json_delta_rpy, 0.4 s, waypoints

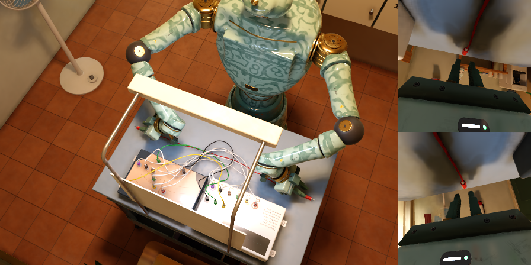R 509 -335 51, 1 -74 -67, 100 1 -1, 19. L 503 348 51, -2 75 -66, -100 -1 2, 19. Base. Camera 989 226 1429, -36 -22 -91, -43 90 -5

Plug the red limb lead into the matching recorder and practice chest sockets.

{"right": {"position": {"x": 0.9, "y": -21.0, "z": -24.7}, "rotation": {"roll": 0.0, "pitch": -0.5, "yaw": -0.4}}, "left": {"position": {"x": 1.1, "y": 18.7, "z": -25.1}, "rotation": {"roll": -0.1, "pitch": 0.1, "yaw": -0.8}}, "base": {"forward": -0.1, "left": 0.0, "turn_left": 0.0}}
